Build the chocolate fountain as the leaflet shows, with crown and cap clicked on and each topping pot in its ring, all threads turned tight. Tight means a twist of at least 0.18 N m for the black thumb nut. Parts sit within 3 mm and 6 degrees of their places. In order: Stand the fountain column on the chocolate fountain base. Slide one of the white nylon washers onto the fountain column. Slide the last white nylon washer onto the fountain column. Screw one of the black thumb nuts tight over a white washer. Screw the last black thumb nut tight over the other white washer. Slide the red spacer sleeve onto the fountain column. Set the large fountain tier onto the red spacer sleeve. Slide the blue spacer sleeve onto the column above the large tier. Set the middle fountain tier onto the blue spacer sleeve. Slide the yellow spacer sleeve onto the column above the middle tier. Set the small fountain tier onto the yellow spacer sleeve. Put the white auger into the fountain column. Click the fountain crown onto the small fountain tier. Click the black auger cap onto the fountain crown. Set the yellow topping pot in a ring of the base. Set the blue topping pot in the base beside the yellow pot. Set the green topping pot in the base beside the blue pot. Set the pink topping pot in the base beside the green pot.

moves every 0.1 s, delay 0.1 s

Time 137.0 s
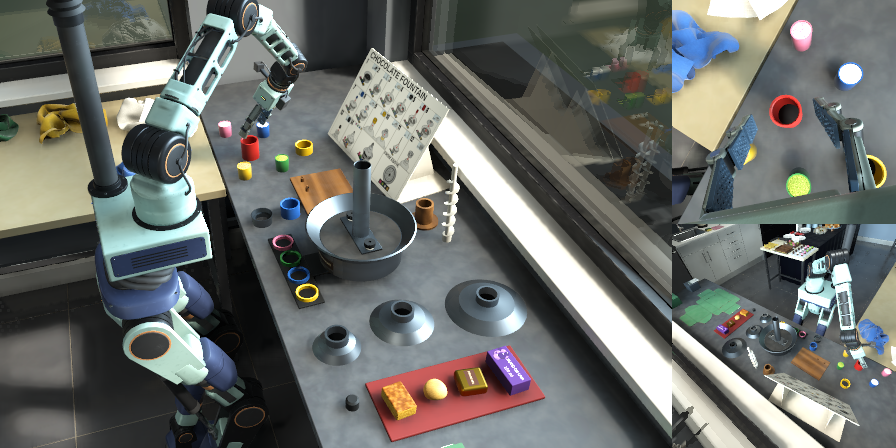C538 R434770717456586525551500586080e439654638

R499510501
R496520502
R494525503
R494525503
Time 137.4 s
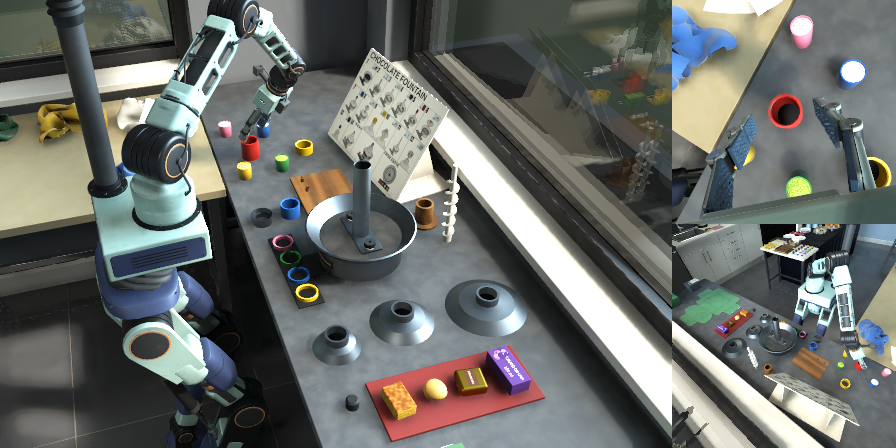C538 R433774718456586525551500586080e440656640

R495521503
R496516502
R498509501
hold
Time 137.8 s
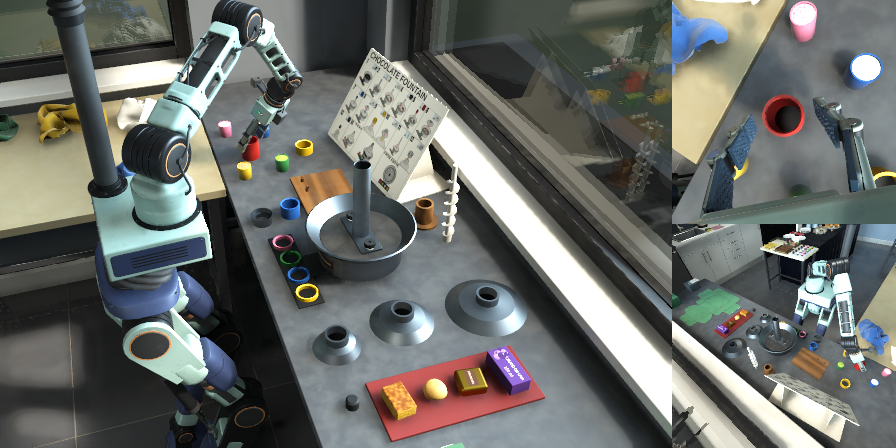C538 R431783719456586525551500586080e440662643

hold
hold
R499500500500500500460
R499500500500500500460
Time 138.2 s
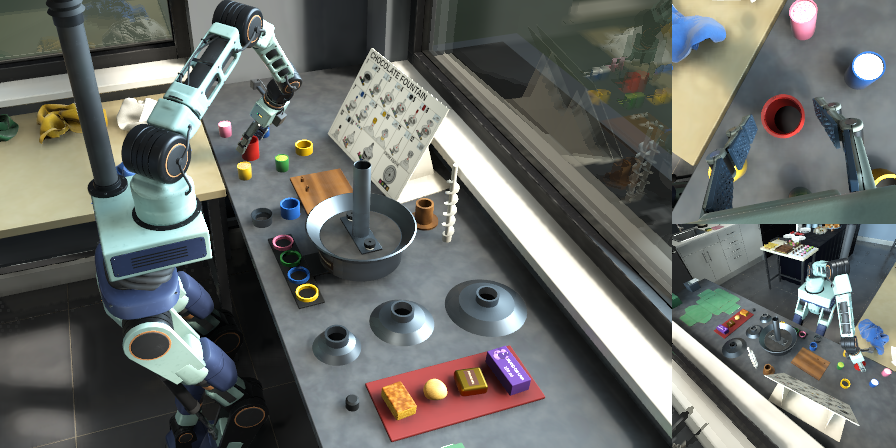C538 R431784719457586526551500586080e441662643

R500500500500500500460
R500500500500500500460
R500500500500500500460
R500500500499500500490
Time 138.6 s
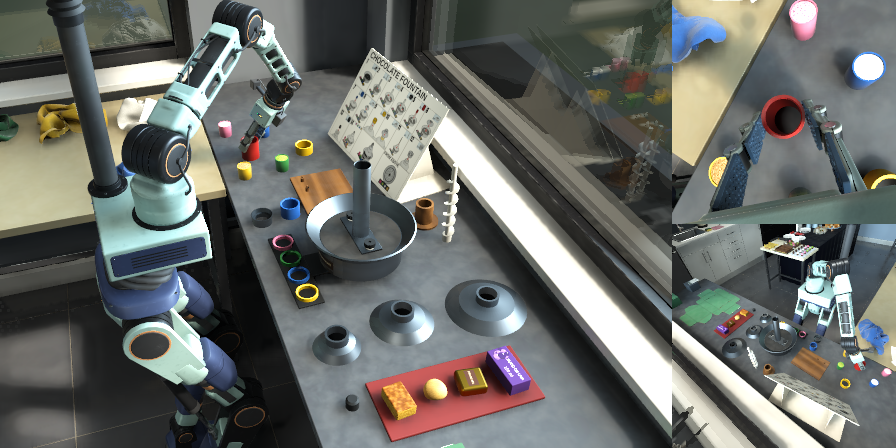C538 R431784719457586526551500586052e441662643

R500500500499500500490
R500500500500500500490
R502496497
R505489492
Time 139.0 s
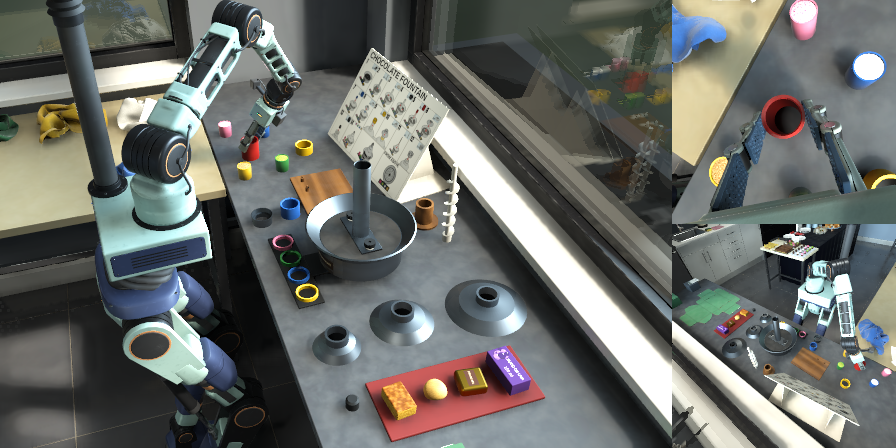C538 R431784719457586525551500586051e440662643

R511479482500500499500
R520470469499500498500
R526463459498499498500
R528462455498499499500
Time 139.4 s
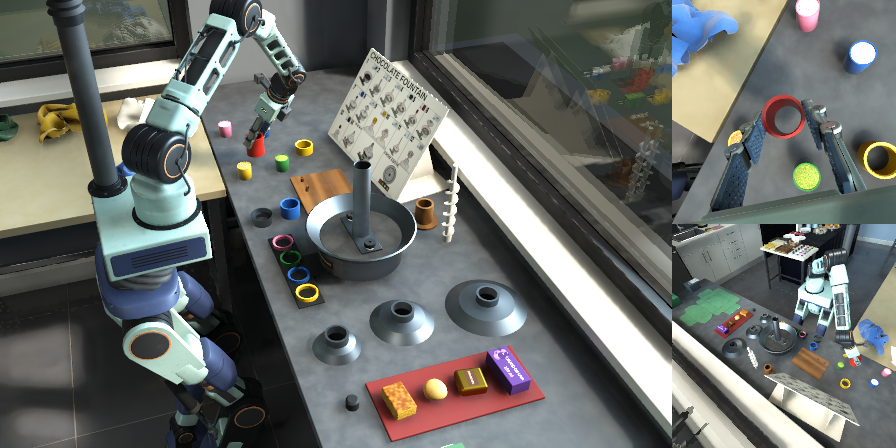C538 R437774709459588525551500586051e441653637

R527463455498499499500
R528463455
R529462455499499499500
R530463454
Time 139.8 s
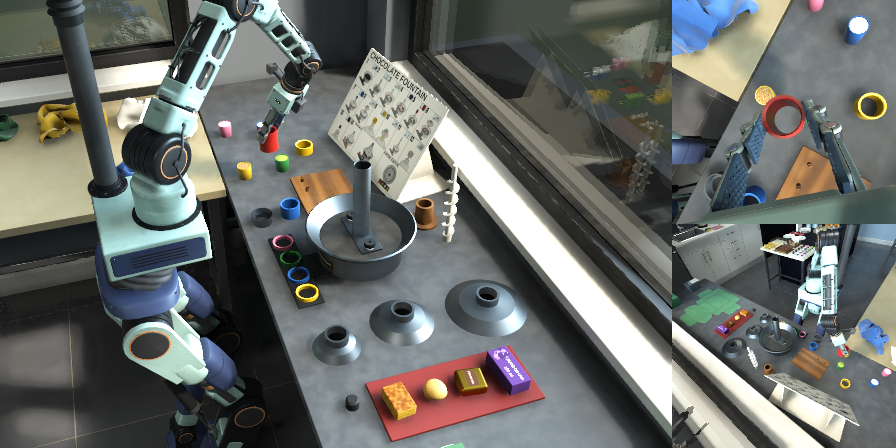C538 R450758690460589524550500586051e441638622

R529465454498500500500
R530465454
R531465454
R532465453499499499500
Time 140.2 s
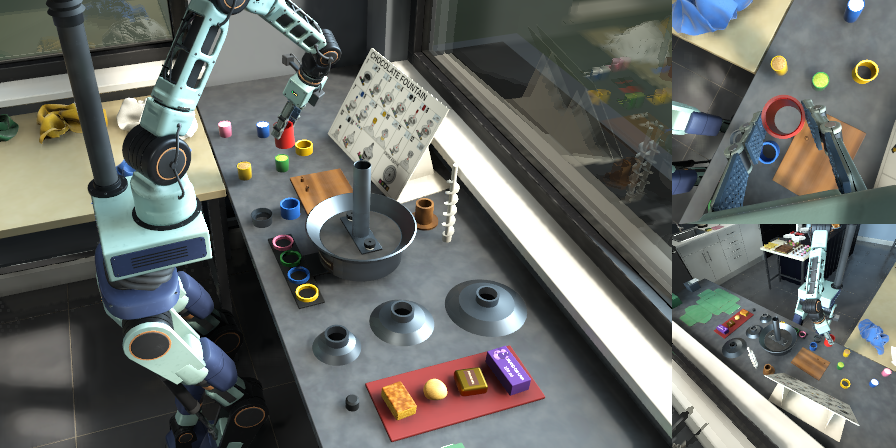C538 R464741668461589523551500586051e439627605

R532467454499500499500
R532467453
R532469453499500501500
R534469453500501501500
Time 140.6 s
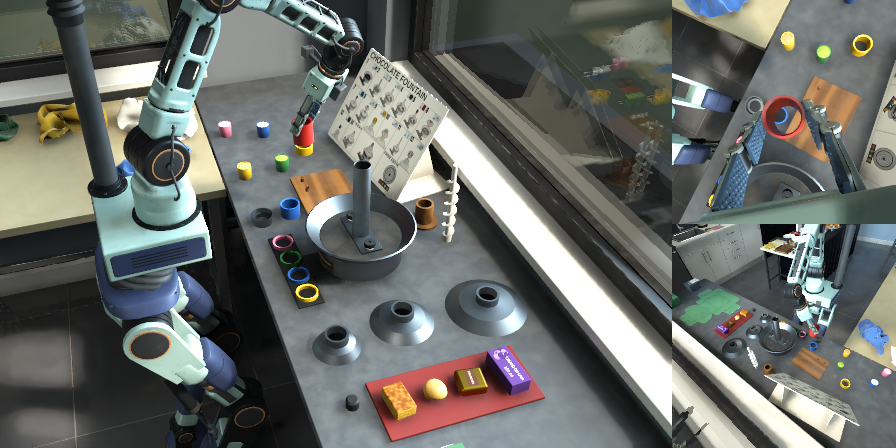C538 R476728650462590523551500586051e437623597

R534471452500501501500
R534472453500501501500
R536475452500501502500
R537479451501501502500
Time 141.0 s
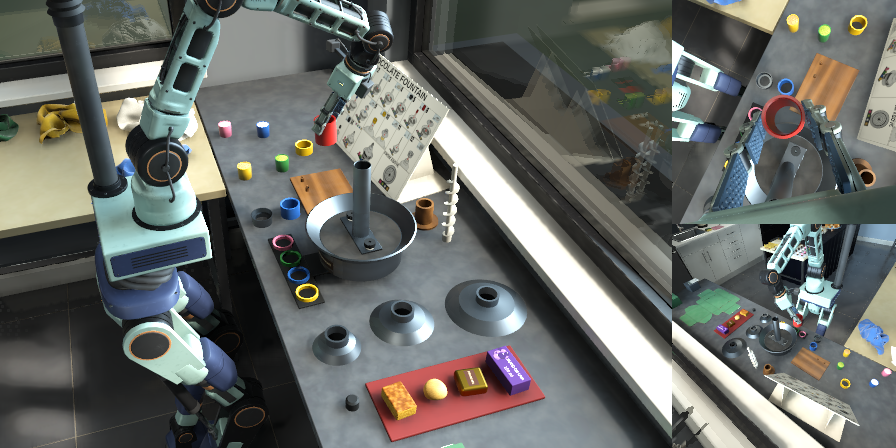C538 R491715630462589524552500585051e440622590

R537485452501502502500
R537493453501502503500
R531502460501501503500
R522510472
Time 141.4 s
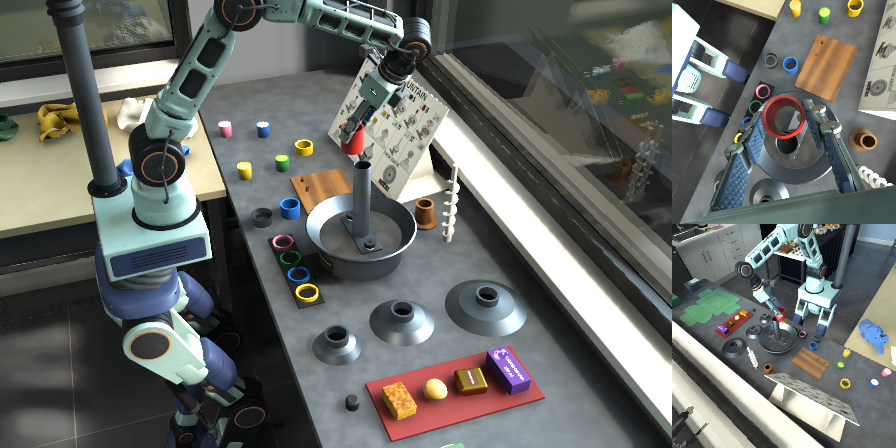C538 R509711607458587527555501584051e454629584

R512510485500500500500
R504506495500500500500
hold
R500500500
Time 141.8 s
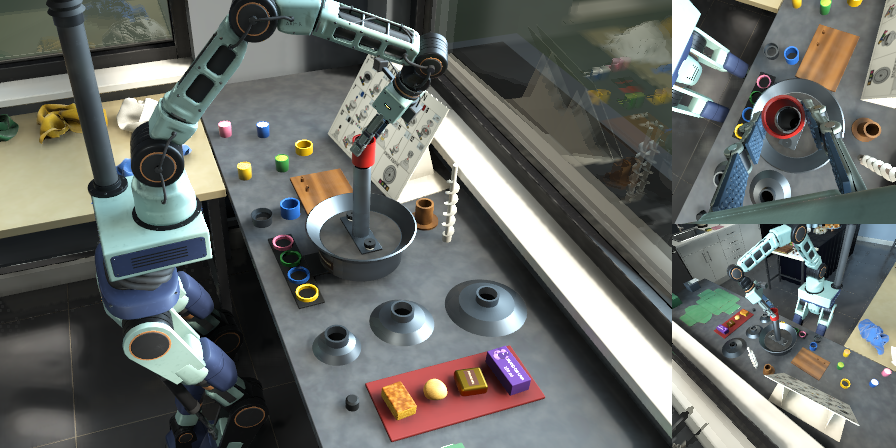C538 R512713603458586527555501584051e457632583

hold
R500500500
R499501501
R499502501
R500503501
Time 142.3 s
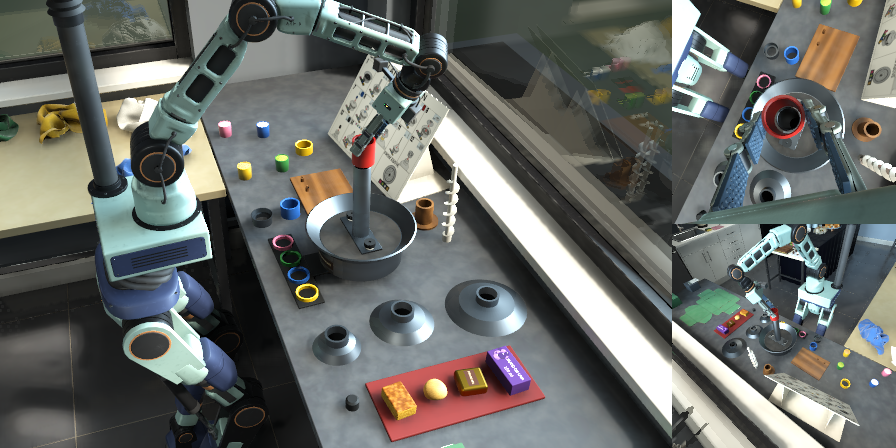C538 R512713603458586527555501584051e457631583

R500504500
R500505500
R500505500
R500505500
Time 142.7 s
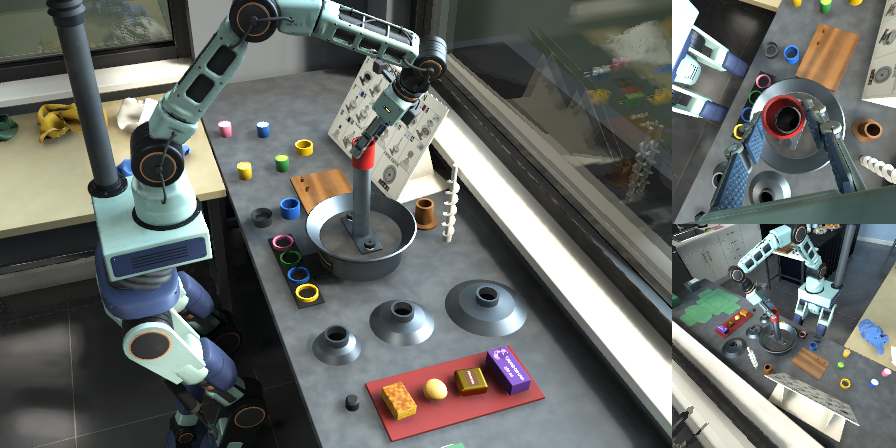C538 R512715604458587527555501584051e457632583

R500504500
hold
hold
hold
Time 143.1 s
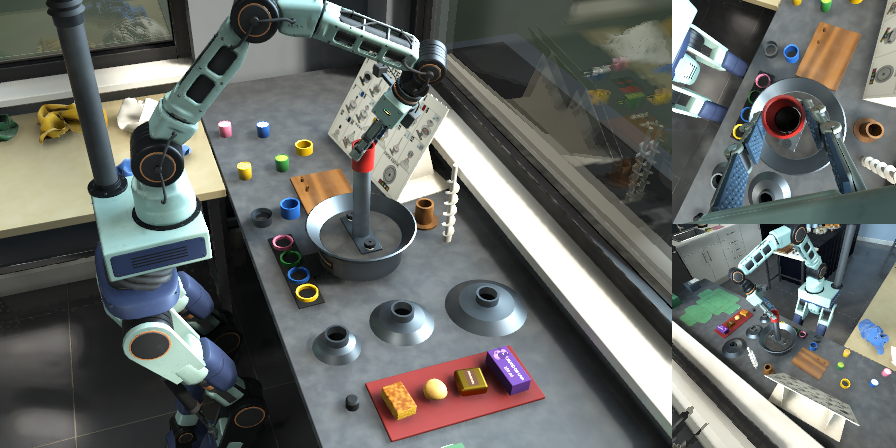C538 R512717604457586527555501584051e458632583

R500516500
R500534500e507507505
R500546500e512511506
R500551500500500499500e514514505
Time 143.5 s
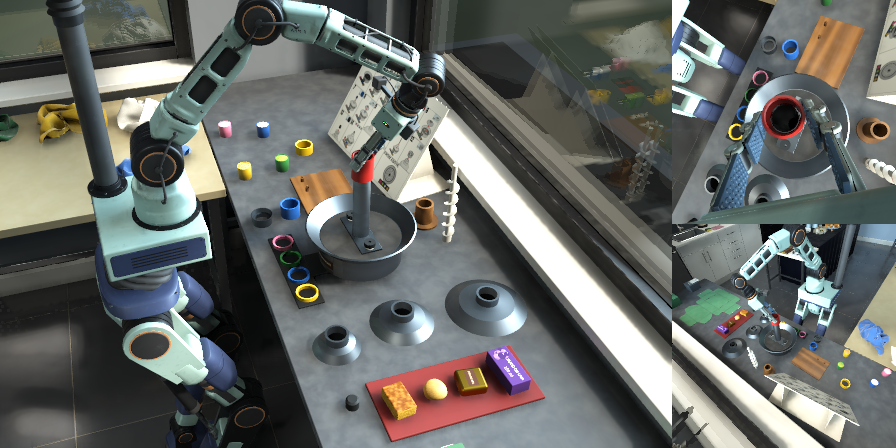C538 R512726604457586527555501584051e460634584

R500552499
R500553500
R500551500
R499550499
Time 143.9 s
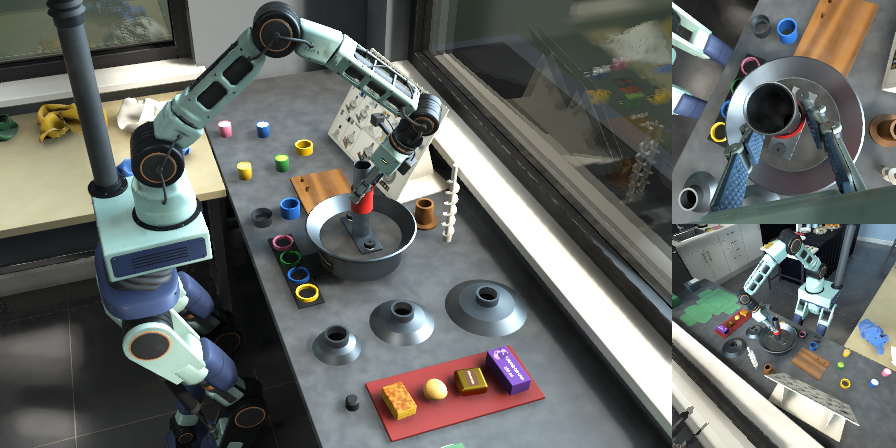C538 R512749604458586527555500584051e467641586

R500540499
R500528500
R500514500
R500504500
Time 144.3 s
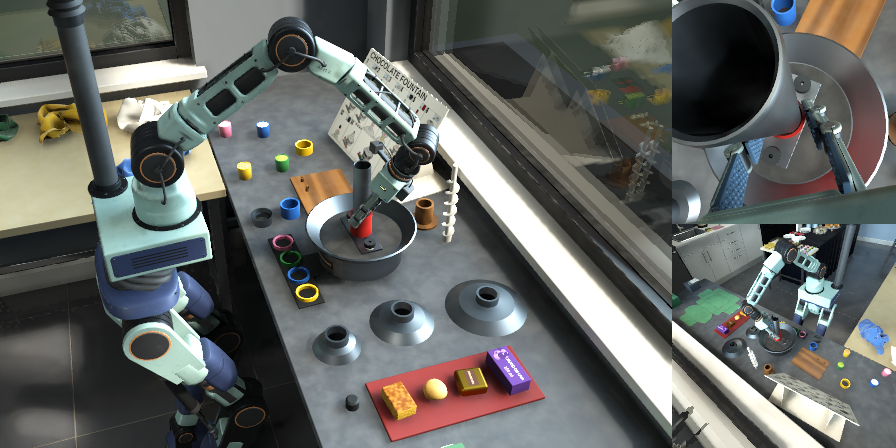C538 R512765604458587527555500584051e474649586

hold
hold
hold
R499500500500500501529
hold
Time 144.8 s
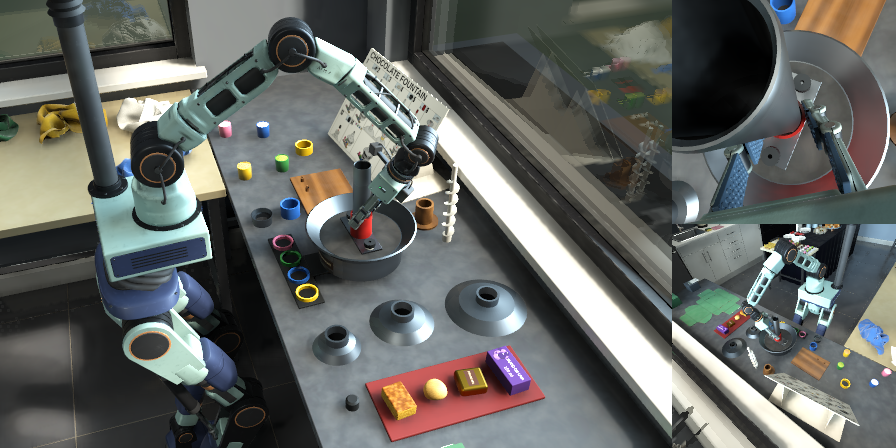C538 R512765604458587527555500584051e474649586

hold
hold
hold
hold
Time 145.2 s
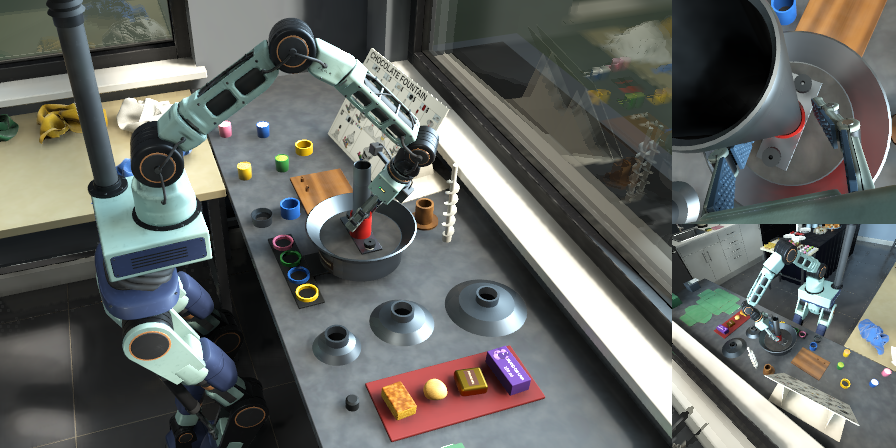C538 R512765604458586527555501584081e474650586

R501498499
R506488496
R513477492500500499500
R518474489499499498500
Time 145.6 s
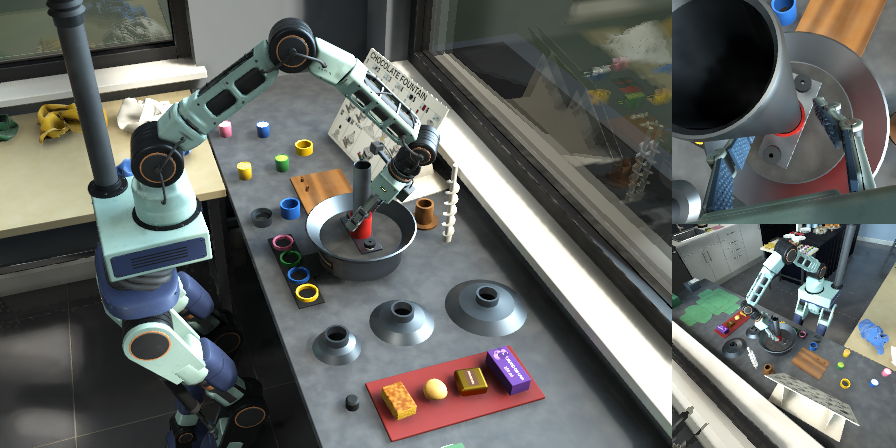C538 R514762602458587527555500584080e473648585

R523476485497497496500
R534482478495495491500
R543488472492492487500
R547495469491490485500
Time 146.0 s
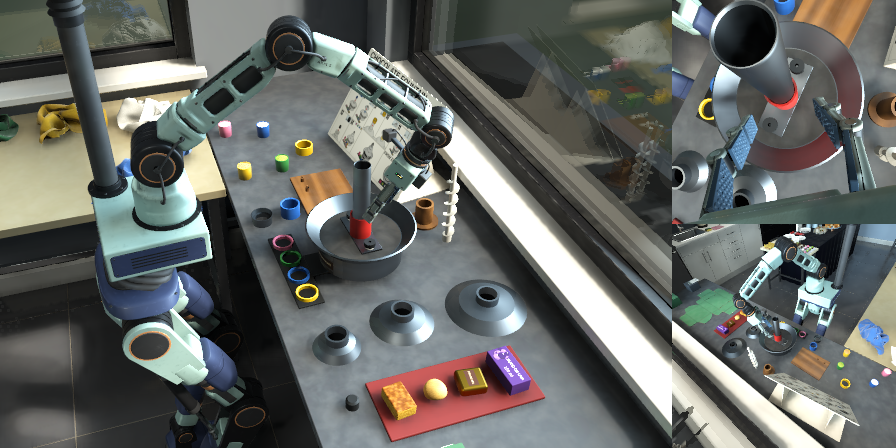C538 R523753596464591522551500586080e473648584

R547501470491490483500
R546506469492490482500
R546509468492489480500
R545513468493489480500
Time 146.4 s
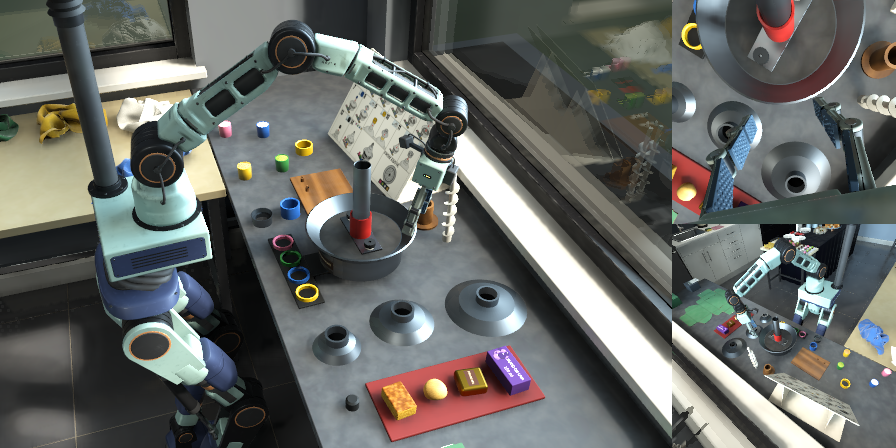C538 R544752583484599506538500592080e475650584

R544516469494489480500
R544521469494488479500
R541525470495489480500
R537529472496490480500
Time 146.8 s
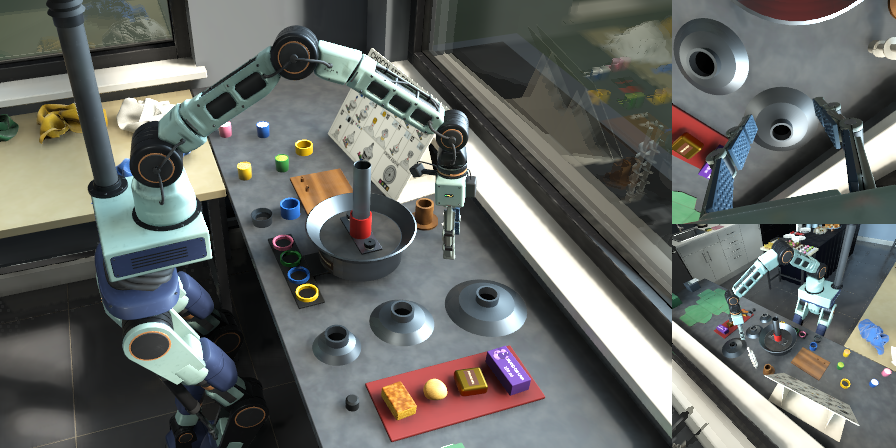C538 R563759570513599497522500598080e476651581

R533531475497491481500
R523528482498493486500
R514521489499496490500
R505512496
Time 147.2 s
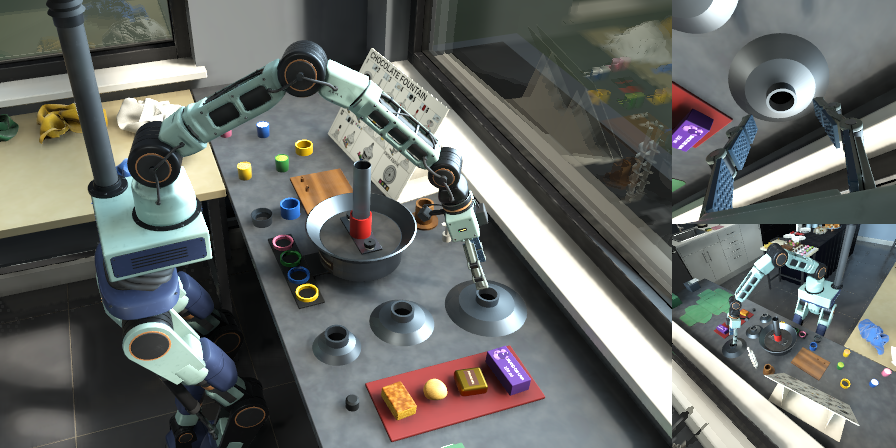C538 R578771559538593496509500600080e480657573

R501504499500499498500
R500501501
hold
hold
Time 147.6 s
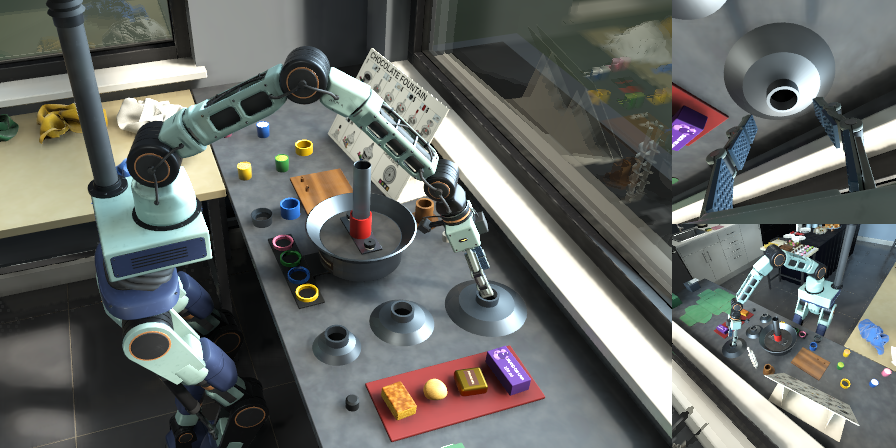C538 R579774558542591497507500600080e481658571

hold
R504513500
R508526500
R508530500
R506523500
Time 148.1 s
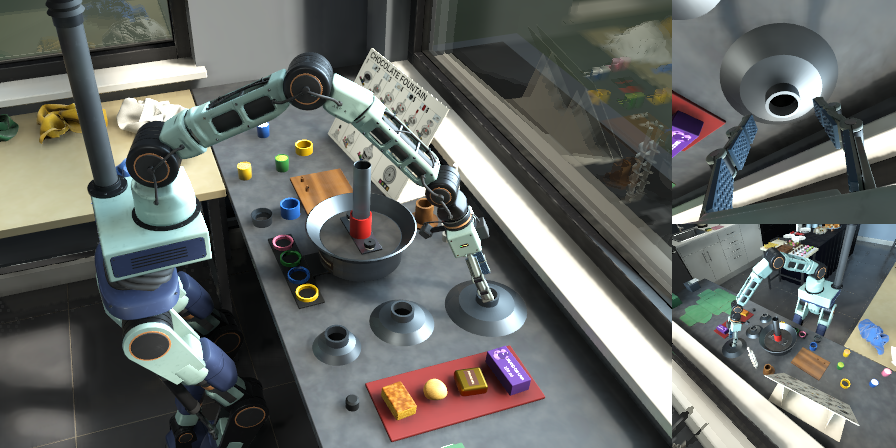C538 R581779558542591497507500600080e483662571

R503513499
hold
hold
hold
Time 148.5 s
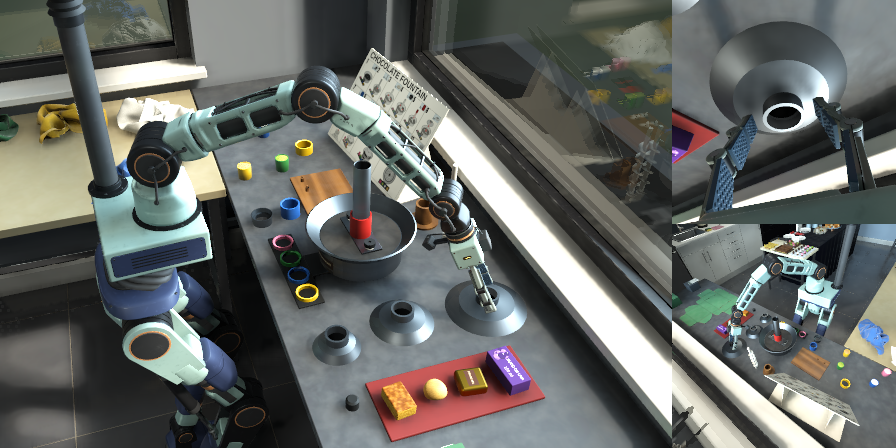C538 R583786558542591497507500600080e486668570

R500500500500500500460
R500500500500500500460
R500500500500500500460
R500500500500500500460
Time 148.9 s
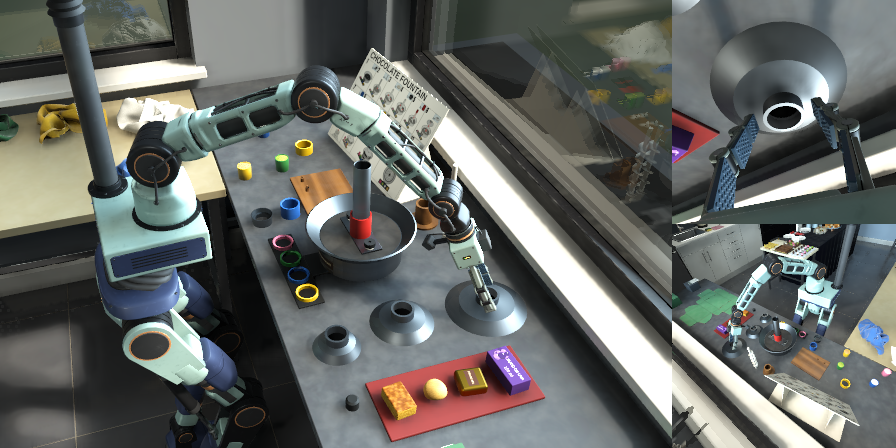C538 R583786558542591497507500600070e486668570

R500500500500500500460
R500500500500500500490
R500500500500500500490
R500500500500500500490
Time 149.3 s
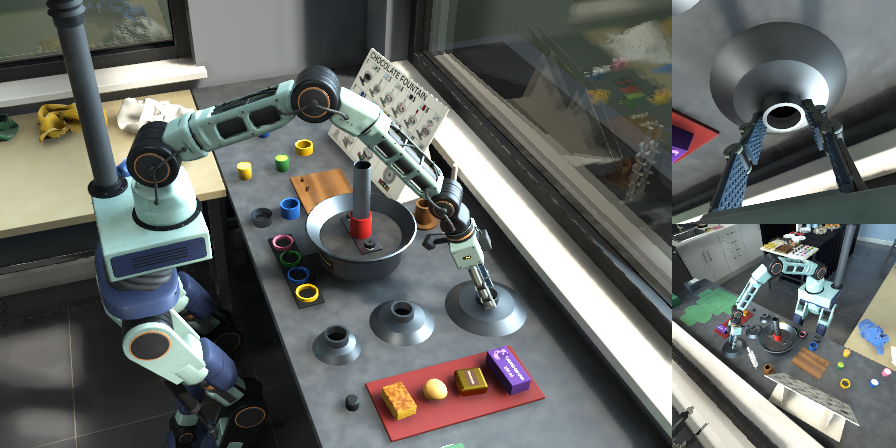C538 R583786558542591497507500600052e486668570

R499499500
R497491501500501501500
R495480503500501502500
R490464508500502503500
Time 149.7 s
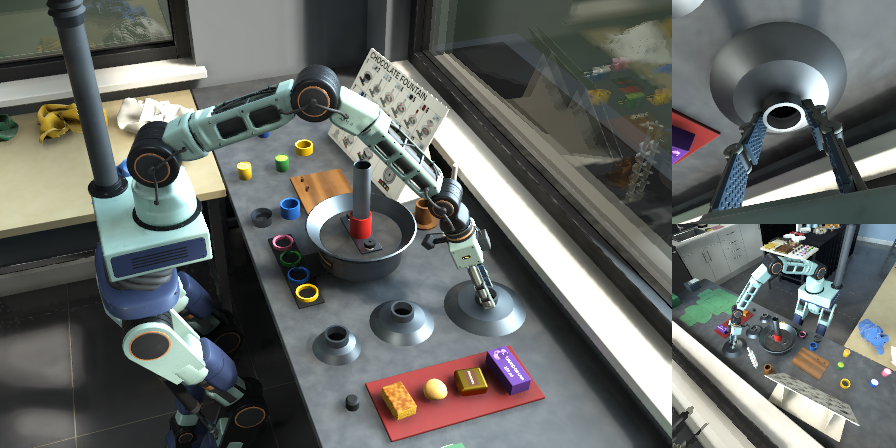C538 R582785558541591497508500600052e485667571

R483452513500503505500
R478446516501503506500
R476446517501502506500
R474447517501502506500
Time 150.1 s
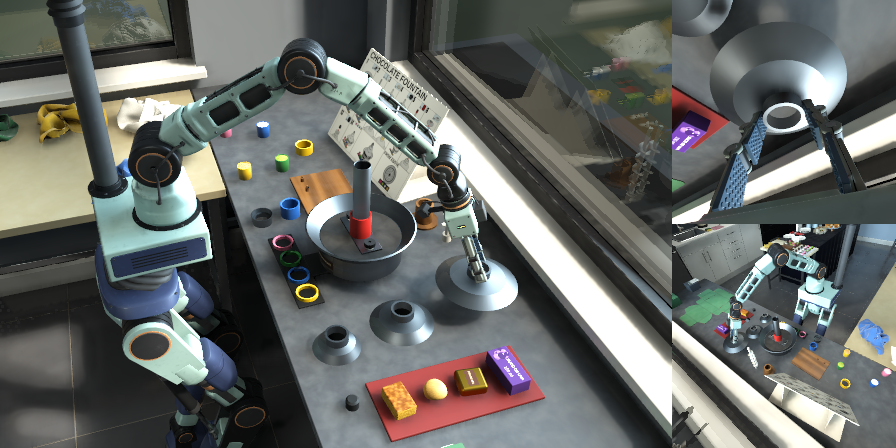C538 R575767563535594496511500599052e478653576

R472447519501503506500
R470450520500502505500e470470516
R470452521500501503500e468470515
R467453523500501503500
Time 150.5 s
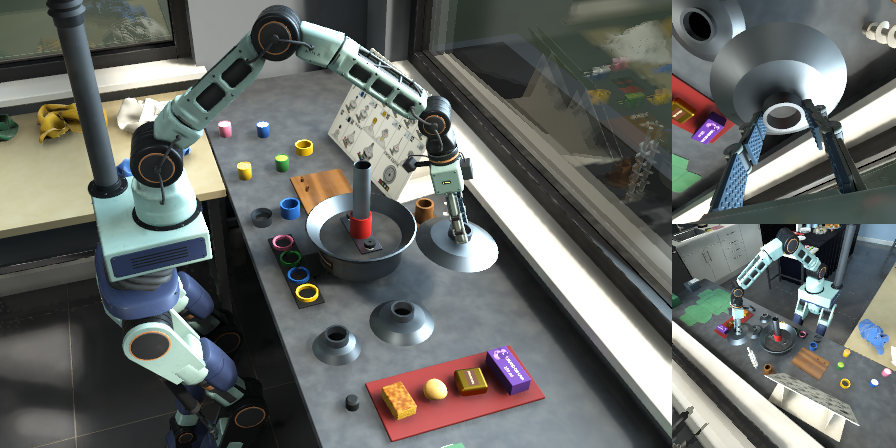C538 R563745571528596496514500599052e466639582

R465454523
R463457525
R460459527
R458465528500499499500
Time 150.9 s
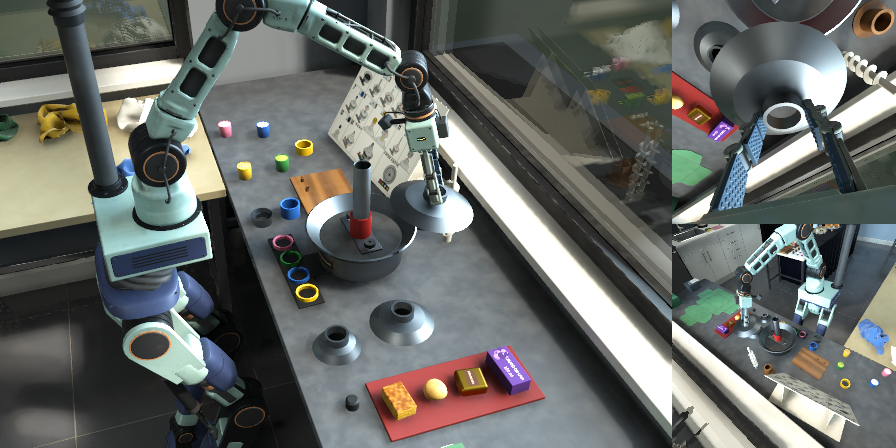C538 R548726581526597496515500599052e449626586

R456469530500498497500
R453475532500497495500
R452484532499496494500
R453496531499495493500
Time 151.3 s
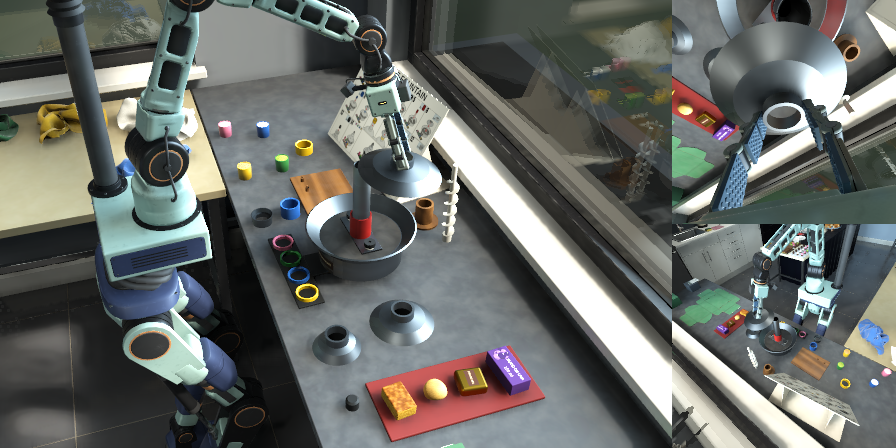C538 R529713593531595496513500599052e427616583

R459506526500495493500
R472512517500496495500
R483514509500498497500
R493516504
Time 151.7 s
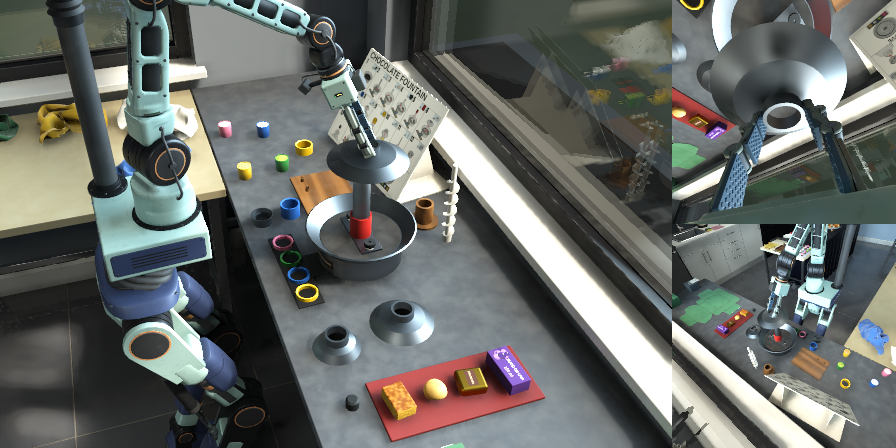C538 R512714603541591497506500600052e411613575

R498516501
R500510500
hold
hold
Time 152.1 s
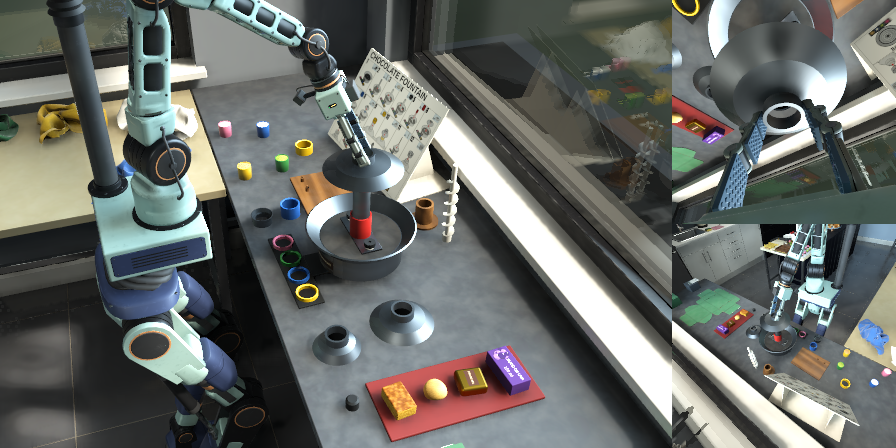C538 R510721604542591497506500600052e412613576

hold
hold
R499500500
R498501499
R499503499
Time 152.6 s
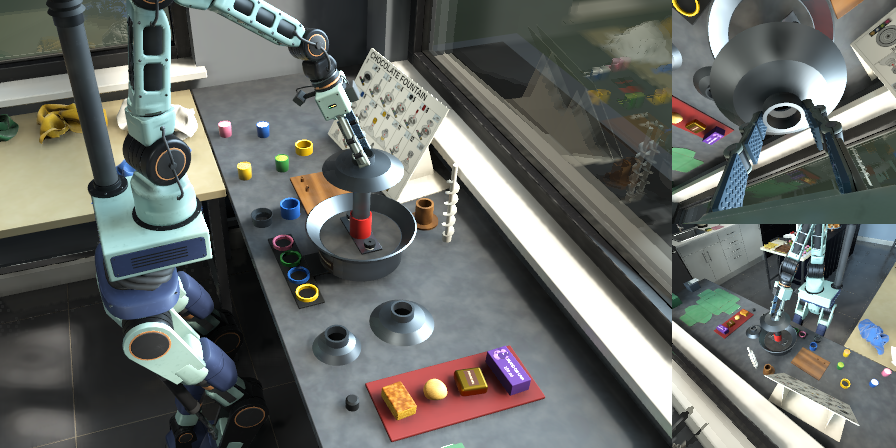C538 R510721604542591497506500600052e412613576

R500503500
R500504500
R499505500
R499505500
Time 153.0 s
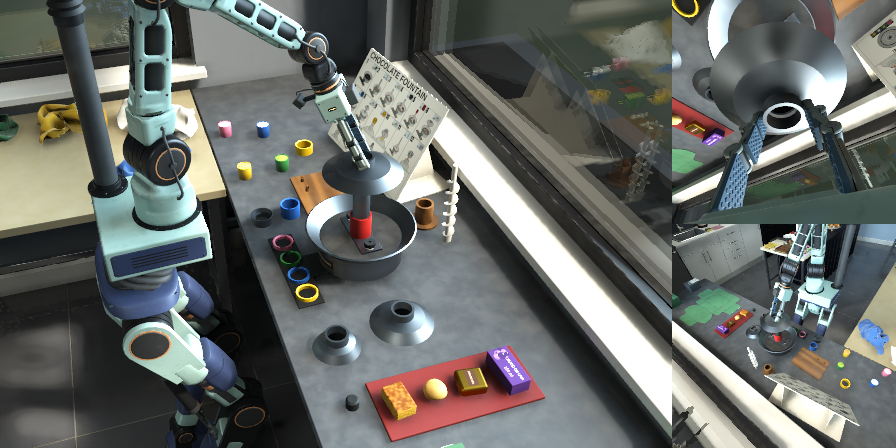C538 R510723604542591497506500600052e412613577

R500504500
R500502500
hold
hold
